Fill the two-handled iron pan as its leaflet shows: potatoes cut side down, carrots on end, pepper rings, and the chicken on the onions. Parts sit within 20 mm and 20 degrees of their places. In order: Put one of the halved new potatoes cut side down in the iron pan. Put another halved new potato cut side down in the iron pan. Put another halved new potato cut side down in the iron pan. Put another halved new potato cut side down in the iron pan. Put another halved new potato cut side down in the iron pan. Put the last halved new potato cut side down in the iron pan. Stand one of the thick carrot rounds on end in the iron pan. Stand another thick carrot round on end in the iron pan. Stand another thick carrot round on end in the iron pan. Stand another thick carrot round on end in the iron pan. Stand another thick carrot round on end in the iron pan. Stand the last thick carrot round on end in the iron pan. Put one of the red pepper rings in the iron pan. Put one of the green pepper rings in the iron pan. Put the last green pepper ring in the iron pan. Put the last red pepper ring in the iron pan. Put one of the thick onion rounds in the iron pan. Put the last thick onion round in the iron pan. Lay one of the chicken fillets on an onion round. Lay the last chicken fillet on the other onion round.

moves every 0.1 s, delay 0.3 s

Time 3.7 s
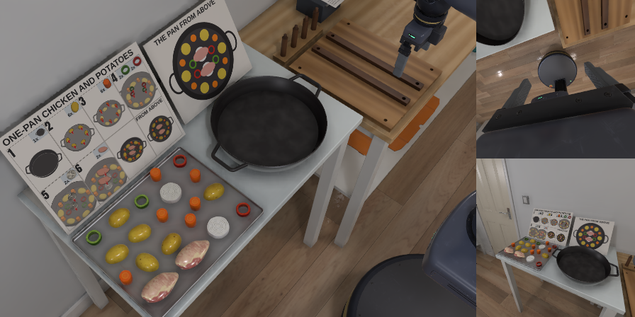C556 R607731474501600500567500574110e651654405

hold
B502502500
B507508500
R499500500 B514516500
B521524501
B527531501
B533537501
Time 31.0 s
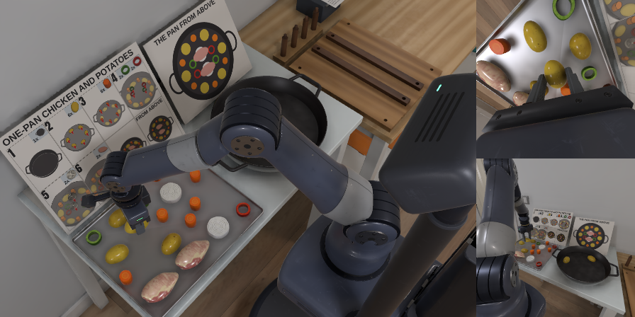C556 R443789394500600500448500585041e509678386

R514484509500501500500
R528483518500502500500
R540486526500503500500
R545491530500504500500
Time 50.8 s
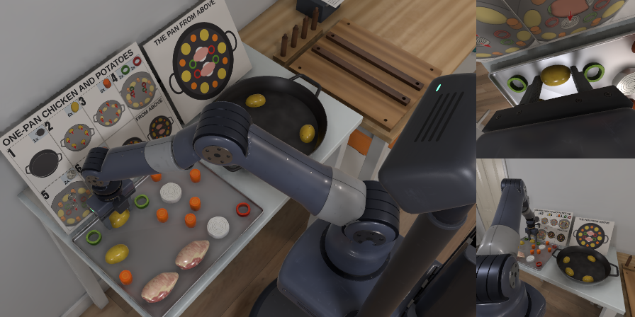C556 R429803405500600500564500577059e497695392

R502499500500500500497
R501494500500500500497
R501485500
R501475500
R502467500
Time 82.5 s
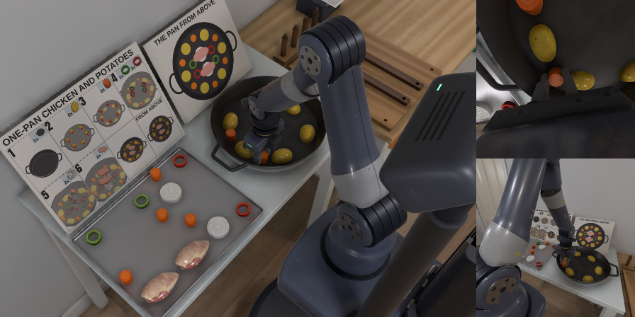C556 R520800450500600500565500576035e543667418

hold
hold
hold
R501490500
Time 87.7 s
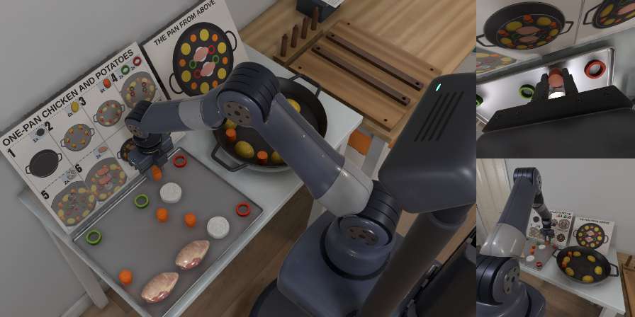C556 R450797436500600500565500576028e510684407

hold
hold
hold
R507492502
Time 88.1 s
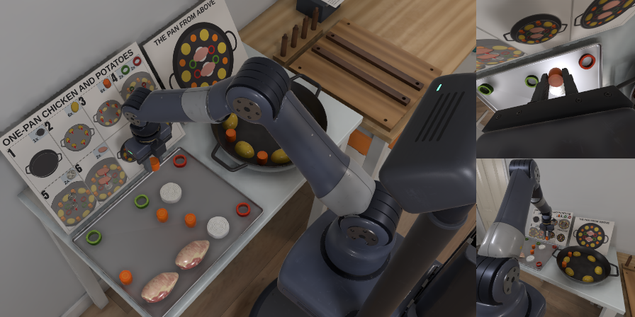C556 R450788436500600500565500576028e513681406

R514485506
R528484514
R541487521500499500500
R547491523500498500500
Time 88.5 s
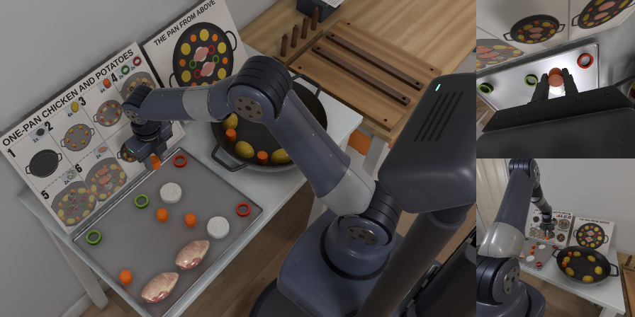C556 R452785437500600500565500576028e515678406

R548495524500498500500
R548498524500498500500
R549499524
R549499524501498500500
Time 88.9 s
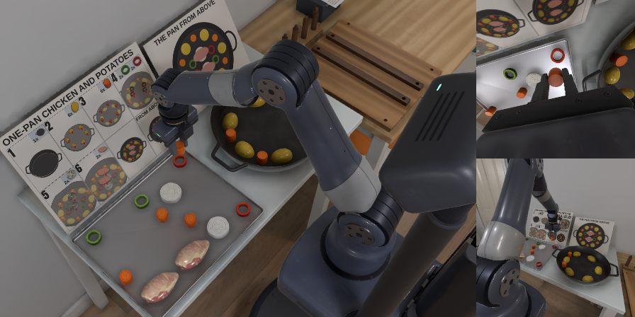C556 R474781448500600499563501577028e527671409

R549500524
R548500524500498499500
R548499524500498499500
R548499524
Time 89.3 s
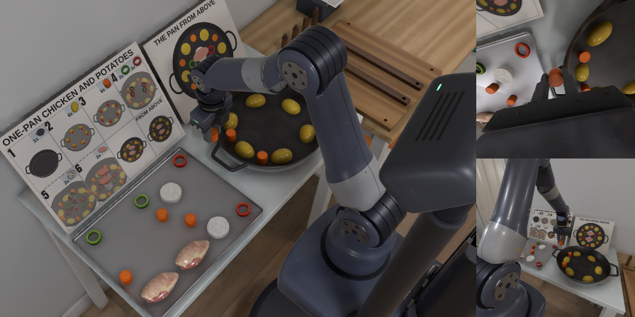C556 R492781457499600500562501579028e538666412

R548499524501498500500
R548500524
R548500524500498499500
R548500524500498499500
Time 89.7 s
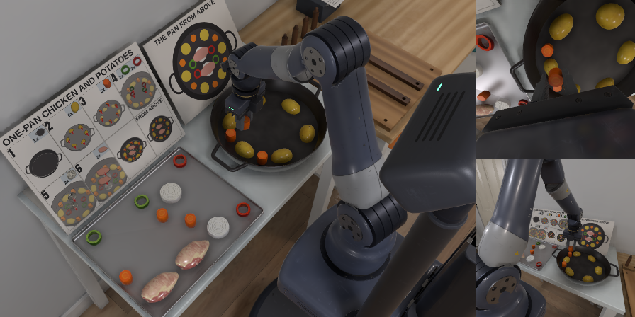C556 R516781468499600500559501581028e548664416

R547500524
R547503524501498499500
R546508523
R538519519500499500500
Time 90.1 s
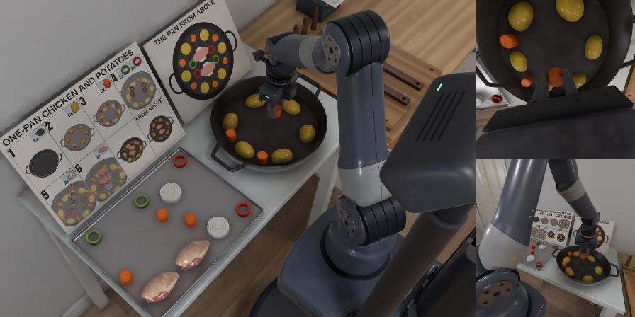C556 R537782479500600500557500582028e557664421

R529530515
R516535508
R506532502
R500523499
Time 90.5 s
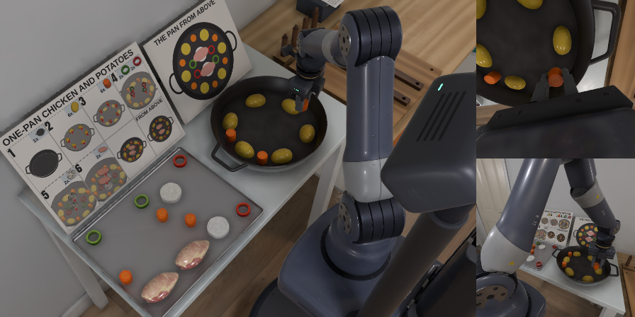C556 R553792486499600499556501583028e563669430

R500513499501500499507
R500505499
R500501499500500500500
hold
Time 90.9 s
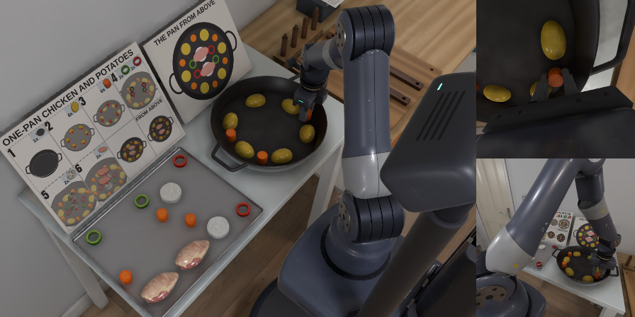C556 R553801487500600500555500583034e562674437

hold
R500499500
hold
hold
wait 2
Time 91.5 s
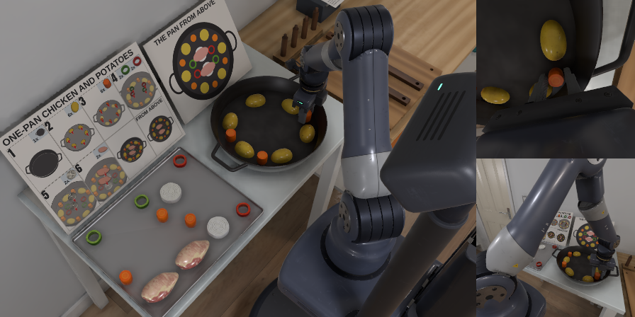C556 R553801487500600500555500583035e562674437

R500500499
hold
hold
R500500499
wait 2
R500489499
R499477498
R493466491
R485461482500500500507
R475471472
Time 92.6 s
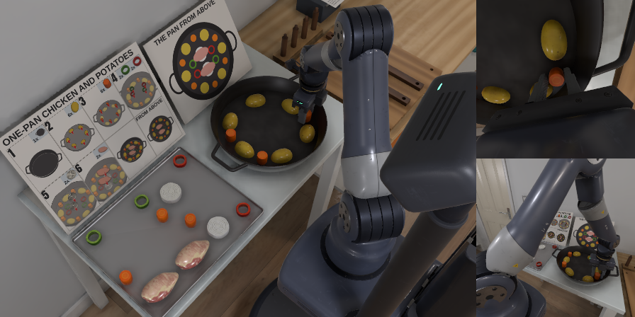C556 R553798486500600500555500583035e562672434

R467485463
R464495459
R463499458
R464500459
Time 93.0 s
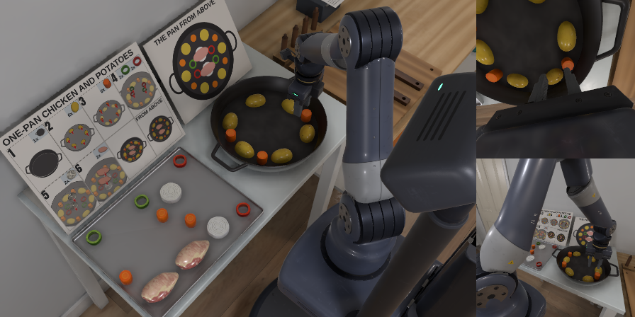C556 R544784477500600500556500583035e559663420

R463500459
R463500459
R464500459
R463499458
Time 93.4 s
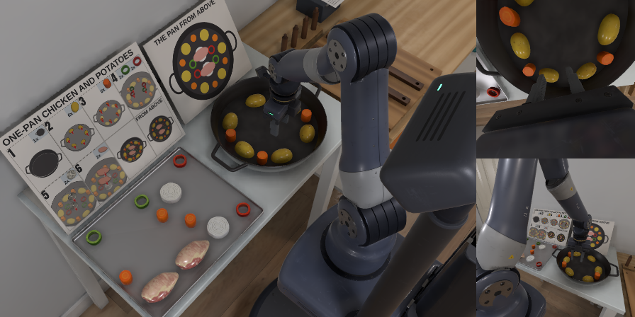C556 R528784459501600500556499583042e553660410

R463499459
R463500459
R464501460
R464500459499500501500
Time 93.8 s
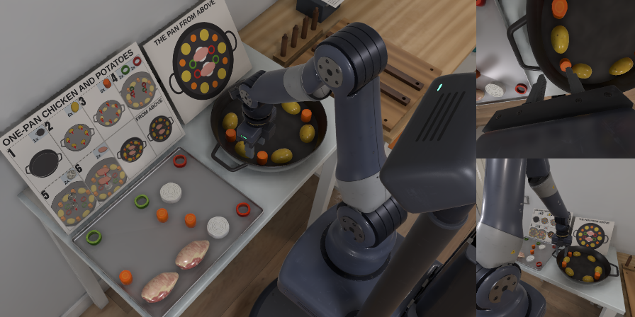C556 R511784441501600501556499583042e547659402

R463500459
R462501459
R463503459
R465507461
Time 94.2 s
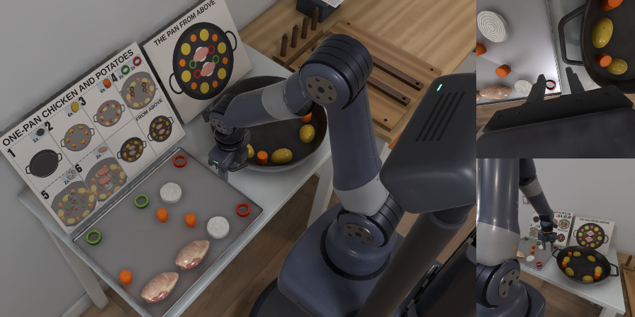C556 R493784421500600501556499583042e540660395

R469511466
R478513476
R489512488
R496508496
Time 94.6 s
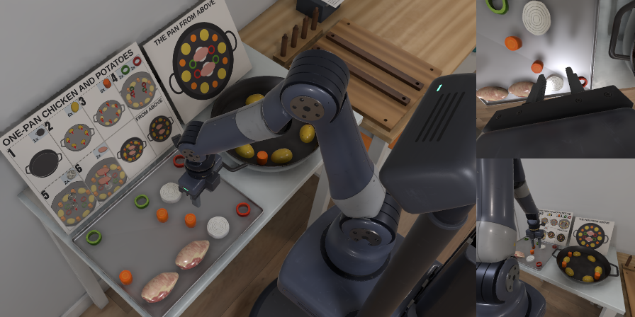C556 R479786406501600501556499583042e530663390

hold
hold
hold
hold
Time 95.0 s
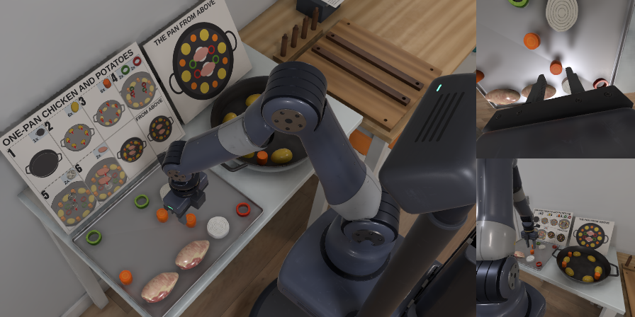C556 R474790401500600500556500583042e526666389

hold
R501499502
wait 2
R501500500
hold
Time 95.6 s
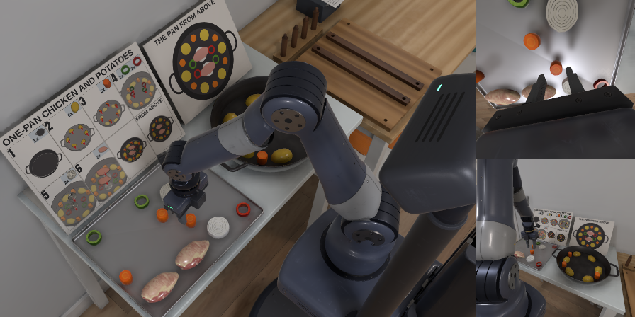C556 R474790402500600500556500583042e526665389

R501501500
R502507500
R502514501
R501519501
R501521501
R501516500
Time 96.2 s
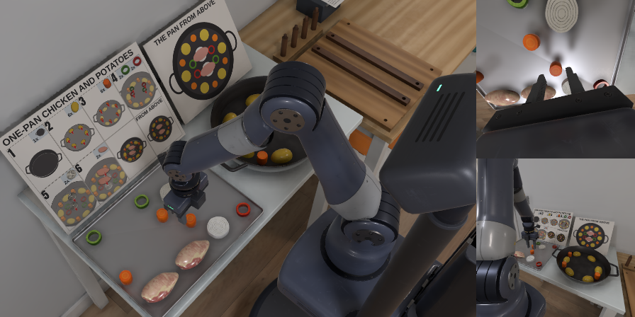C556 R475793402500600500555500583042e524667390

R501509500
R500504500
R501501500
hold
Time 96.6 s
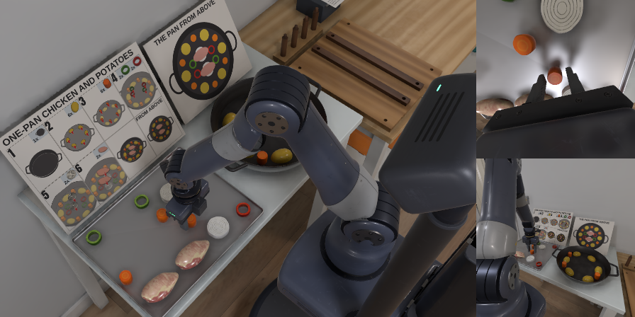C556 R475801402500600500555500583042e519671391

R501499500500499500497
hold
R501500501500500500497
hold
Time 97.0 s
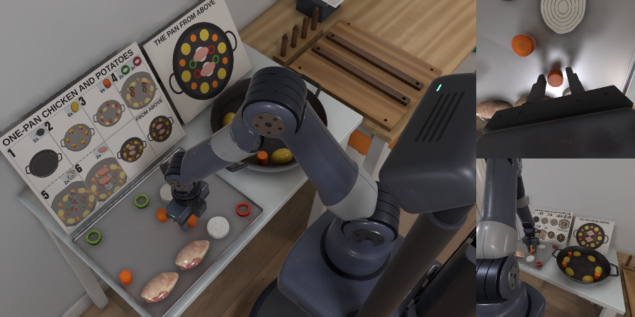C556 R475801402500600500555500583042e519671391

R501499500500500500497
hold
R501499500500500500497
hold
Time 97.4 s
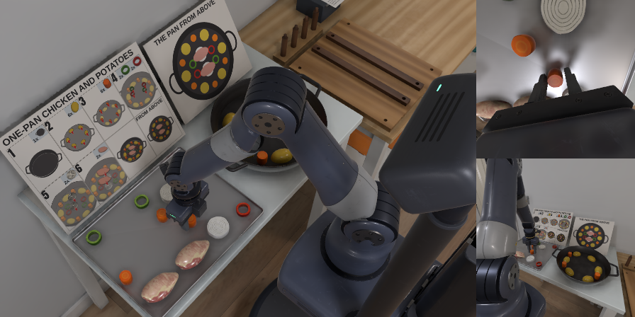C556 R475801402500600500555500584033e519671391

R501500500500500501497
hold
R501500500500500500497
hold
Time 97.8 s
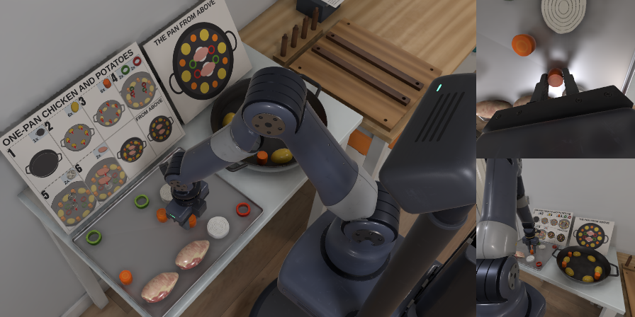C556 R475801402500600500555500584028e519671391

R501498501500500500497
R501490501500500500497
R501480500500500500497
R501471500
R501468500
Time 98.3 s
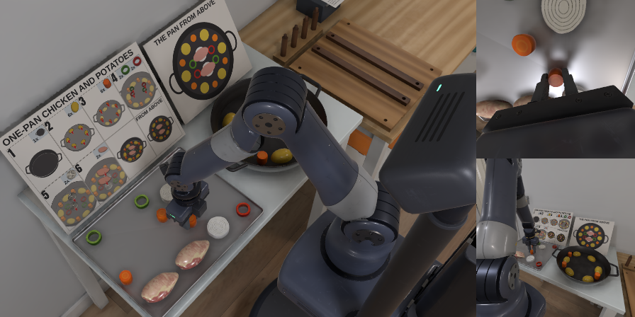C556 R475800402500600500555500584028e520670391

R501479500
R501492500
hold
hold
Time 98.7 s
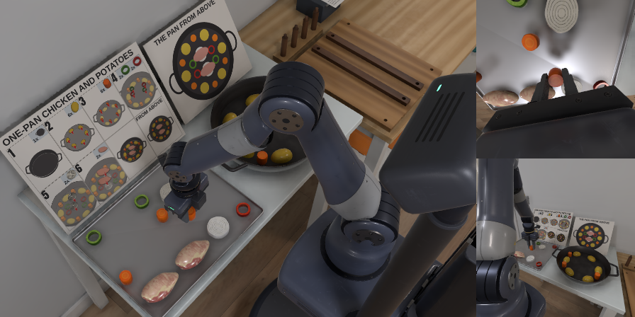C556 R475788402500600500555500584028e528665389

R506493504
R512486509499499500500
R525484519499498500500
R536487529500497500500
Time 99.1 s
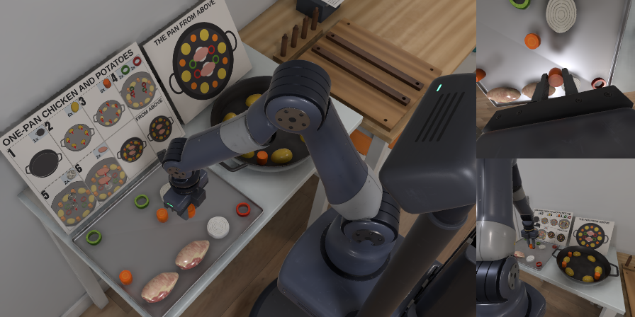C556 R476786403500600500555500584028e529664389

R542492534501496500500
R542496533501495500500
R542498534500495500500
R543499534500495500500
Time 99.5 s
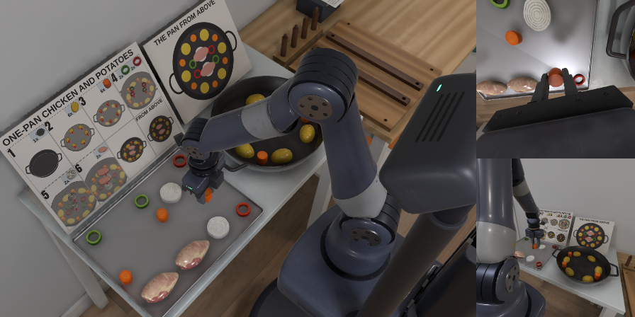C556 R489782413500600500551500586028e540659392

R543500534501495500500
R543500534501495499500
R543500535501496499500
R543500535501496499500
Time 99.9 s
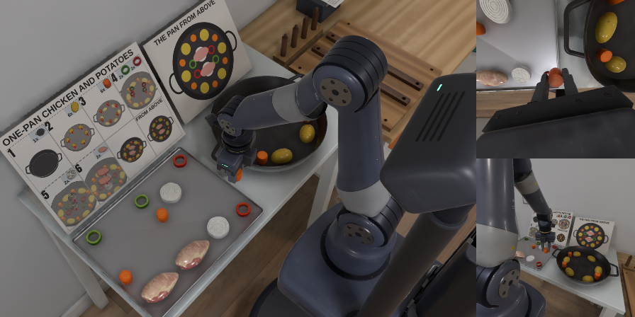C556 R508781428499600499544501590028e550656396

R542500534500495500500
R543501534500495500500
R543503535501495499500
R541508534501496499500
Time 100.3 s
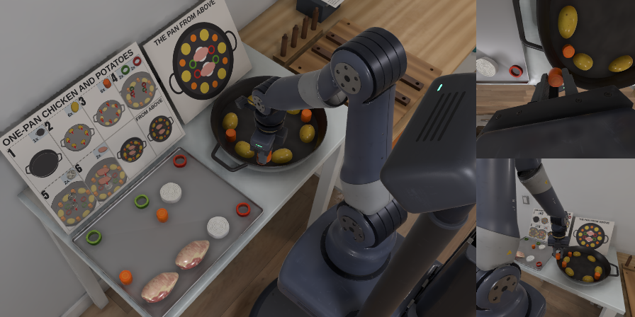C556 R526781442499600499538501592028e557656400

R535520528501497499500
R527532522501498499500
R515535513
R506533505
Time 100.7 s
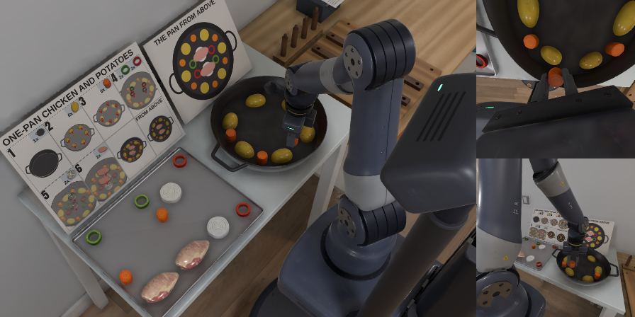C556 R545788457499600499533501595028e561658410

R501524501
R500514500500500500507
R500506500
hold
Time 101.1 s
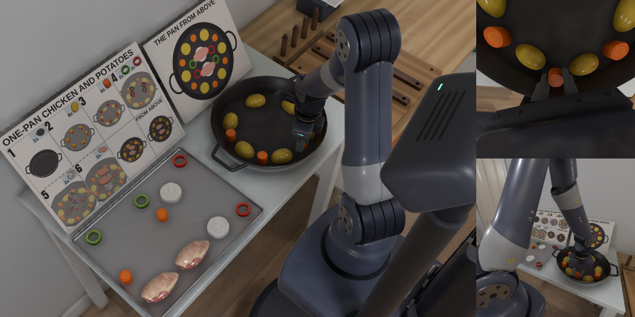C556 R548799459500600500532500595028e559665423

hold
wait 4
R500500498
hold
hold
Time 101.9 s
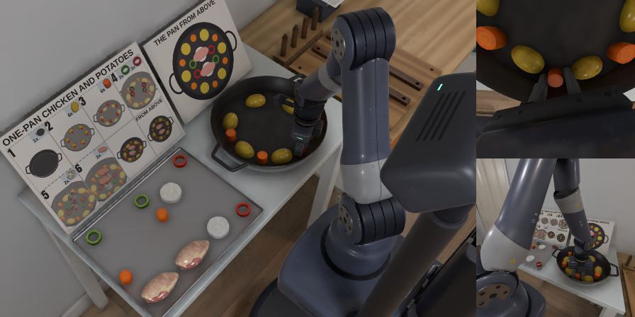C556 R547801459500600500532501595035e558666424

R500499500
hold
R500498500
R500489500
R499478499
R491466493
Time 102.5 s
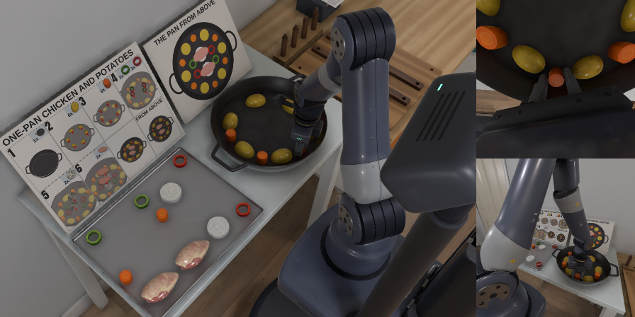C556 R547801459500600499532501595035e558666424

R480462487500500500507
R467472479
R457486474
R453496471
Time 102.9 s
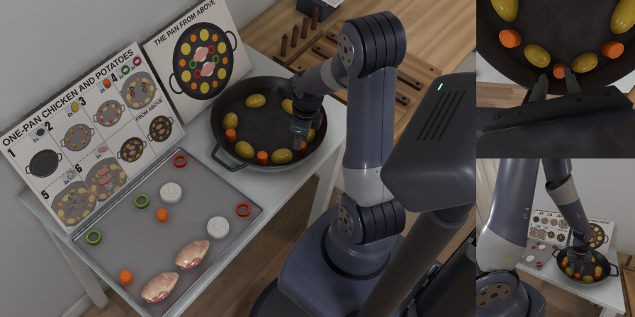C556 R541786455500600500532500595042e560659411

R452499471
R451500470
R451500470
R452501470
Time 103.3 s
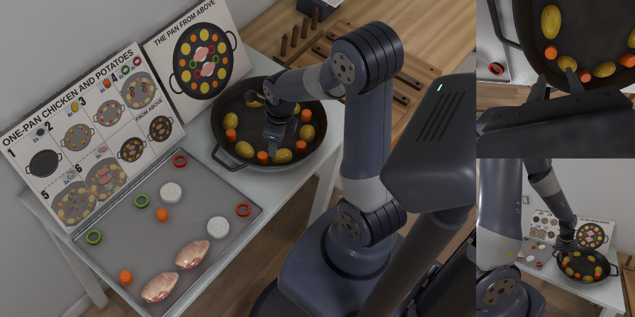C556 R523784444500600500532500595042e554658403

R452501470
R451501470
R451500470
R451500470
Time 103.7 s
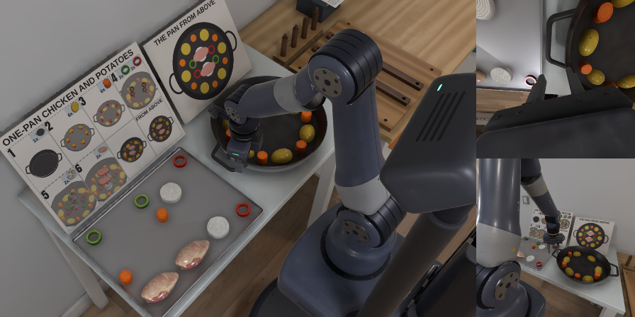C556 R502784432500600500532499595042e544659399

R453501471
R453502471
R453503471
R454507472
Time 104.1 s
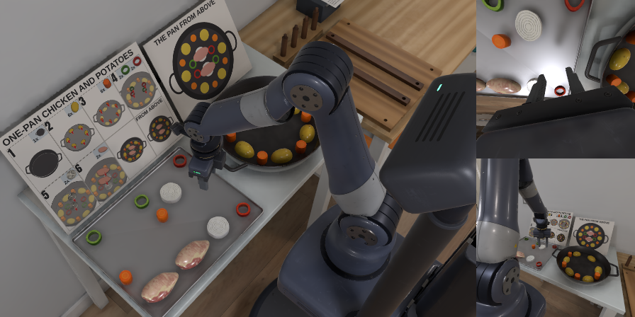C556 R478784418500600501532499595042e533663395

R460511476
R473513484
R487513492
R496508497
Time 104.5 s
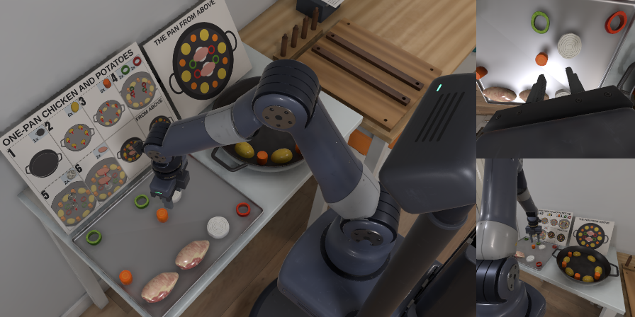C556 R460787407500600500532499595042e520670391

hold
R501499500500499500500
hold
hold
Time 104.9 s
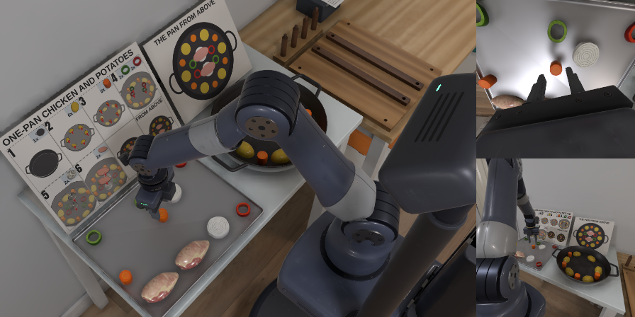C556 R456790405500600500532500595042e516673391

hold
hold
R502499501
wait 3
R501507501
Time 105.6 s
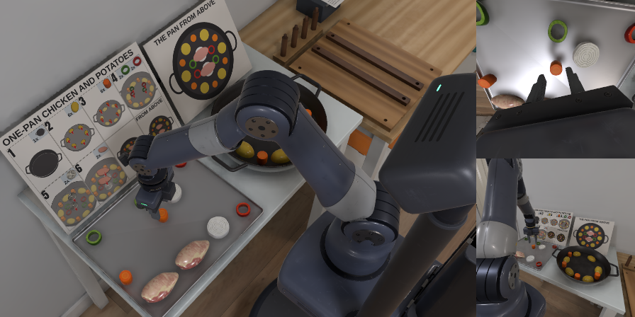C556 R457790405500600500531500595042e516673391

R501514502
R500519502
R501521501
R501516500
R501510500
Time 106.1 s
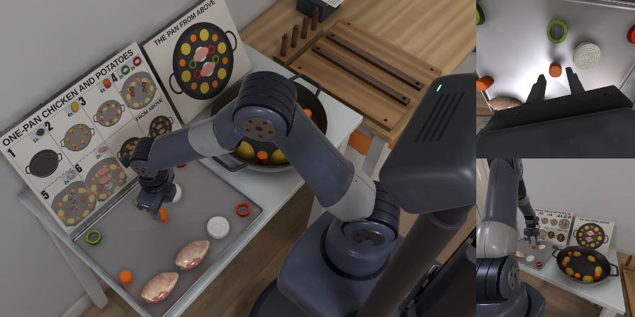C556 R457796406501600500531500595042e513676392

hold
hold
R502499500500500501497
hold
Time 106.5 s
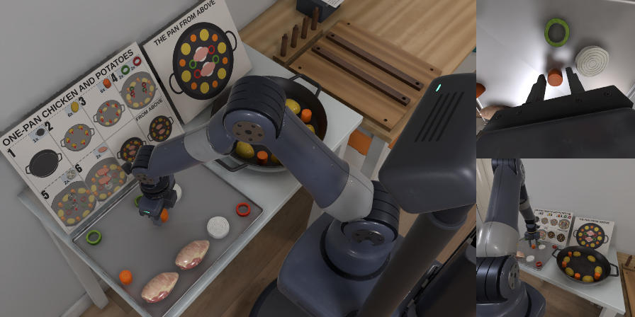C556 R456801406501600500531500595042e510678393

R501499500500500500497
hold
R501500500500500500497
hold
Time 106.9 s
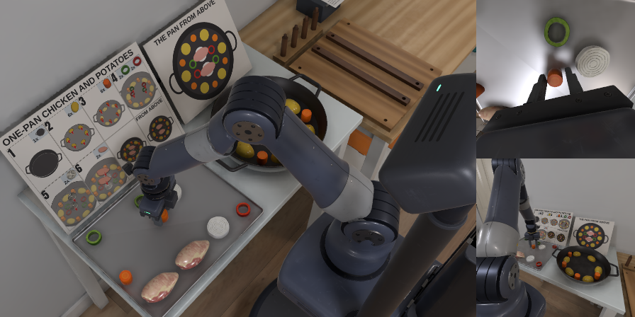C556 R457801406500600500531500595036e511678393

R501499501500500500497
hold
R501499500500500500497
hold
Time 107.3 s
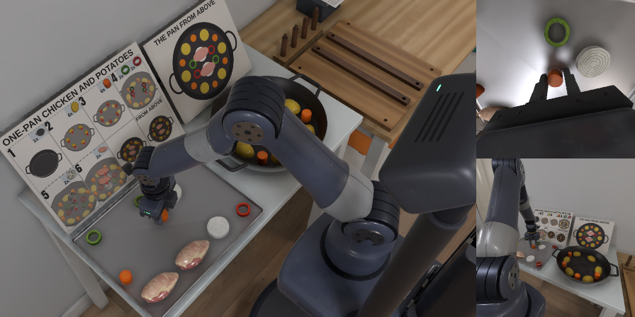C556 R456801406500600500531500595030e510678393

R501499500500500500497
hold
R501498500499500501497
R502490500499500501497
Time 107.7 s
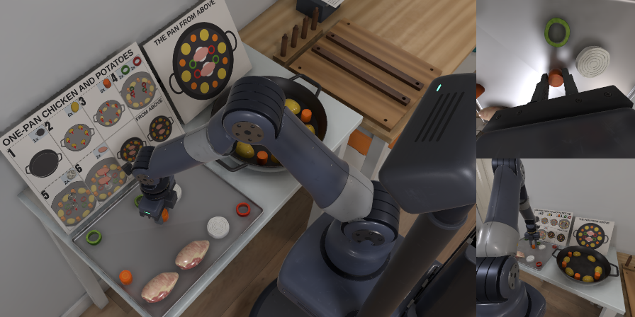C556 R456801406500600500531500595028e510678392

R502480501500500500497
R501471501
R501468500
R501478500
R501492500
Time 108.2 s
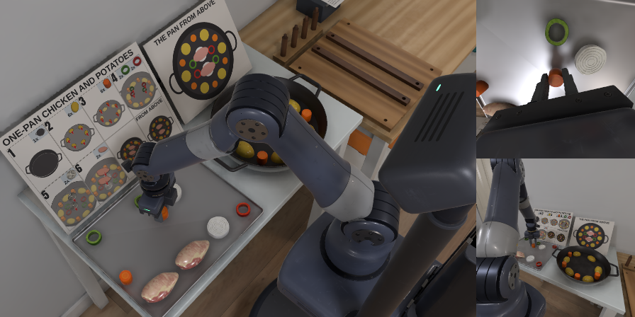C556 R456794406500600500531500595028e514674392

hold
hold
R504492505
R509485512
